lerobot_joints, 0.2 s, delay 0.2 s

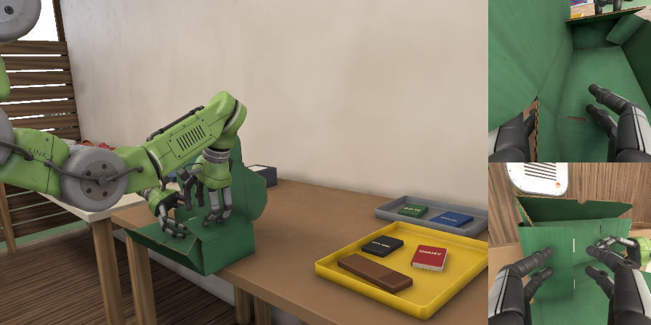R joints -5 -18 65 61 75 -135 -29, 470 -59 122, -1 40 -92, -4 91 40, 49, tips 18 -32 146, 18 33 147, -18 33 147, -18 -35 146. L joints 16 -7 45 42 91 -101 10, 530 100 37, 26 -83 -50, -96 -18 -19, 57, tips 18 36 147, 18 -36 146, -18 -36 147, -18 36 147. Torso joints 746. Base. Camera -13 -784 406, 64 75 -20, 75 -66 -7
{"right_j1.pos": -5.5, "right_j2.pos": -17.6, "right_j3.pos": 65.3, "right_j4.pos": 61.4, "right_j5.pos": 75.1, "right_j6.pos": -134.9, "right_j7.pos": -28.8, "right_grip.pos": 39, "right_thumb_x.pos": 18.1, "right_thumb_y.pos": -32.0, "right_thumb_z.pos": 146.3, "right_index_x.pos": 18.4, "right_index_y.pos": 33.4, "right_index_z.pos": 146.7, "right_middle_x.pos": -18.4, "right_middle_y.pos": 32.8, "right_middle_z.pos": 146.6, "right_ring_x.pos": -18.4, "right_ring_y.pos": -34.9, "right_ring_z.pos": 146.1, "left_j1.pos": 15.8, "left_j2.pos": -7.2, "left_j3.pos": 44.8, "left_j4.pos": 41.8, "left_j5.pos": 91.5, "left_j6.pos": -100.5, "left_j7.pos": 9.7, "left_grip.pos": 45, "left_thumb_x.pos": 18.5, "left_thumb_y.pos": 36.5, "left_thumb_z.pos": 146.7, "left_index_x.pos": 18.4, "left_index_y.pos": -36.5, "left_index_z.pos": 146.4, "left_middle_x.pos": -18.4, "left_middle_y.pos": -36.0, "left_middle_z.pos": 146.7, "left_ring_x.pos": -18.4, "left_ring_y.pos": 35.6, "left_ring_z.pos": 146.8, "t1.pos": 745.7, "forward.pos": 0.0, "left.pos": 0.0, "turn_left.pos": 0.0}

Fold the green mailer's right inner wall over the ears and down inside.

{"right_j1.pos": -7.9, "right_j2.pos": -16.4, "right_j3.pos": 62.2, "right_j4.pos": 61.8, "right_j5.pos": 70.7, "right_j6.pos": -131.7, "right_j7.pos": -30.1, "right_grip.pos": 40, "right_thumb_x.pos": 18.1, "right_thumb_y.pos": -33.0, "right_thumb_z.pos": 146.3, "right_index_x.pos": 18.4, "right_index_y.pos": 33.4, "right_index_z.pos": 146.6, "right_middle_x.pos": -18.4, "right_middle_y.pos": 33.0, "right_middle_z.pos": 146.7, "right_ring_x.pos": -18.4, "right_ring_y.pos": -32.3, "right_ring_z.pos": 147.1, "left_j1.pos": 15.3, "left_j2.pos": -7.3, "left_j3.pos": 43.2, "left_j4.pos": 42.2, "left_j5.pos": 90.4, "left_j6.pos": -97.9, "left_j7.pos": 6.3, "left_grip.pos": 42, "left_thumb_x.pos": 18.4, "left_thumb_y.pos": 36.7, "left_thumb_z.pos": 146.8, "left_index_x.pos": 18.4, "left_index_y.pos": -32.4, "left_index_z.pos": 146.1, "left_middle_x.pos": -18.4, "left_middle_y.pos": -36.4, "left_middle_z.pos": 146.7, "left_ring_x.pos": -18.4, "left_ring_y.pos": 28.8, "left_ring_z.pos": 148.2, "t1.pos": 744.7, "forward.pos": -0.1, "left.pos": 0.0, "turn_left.pos": 0.0}
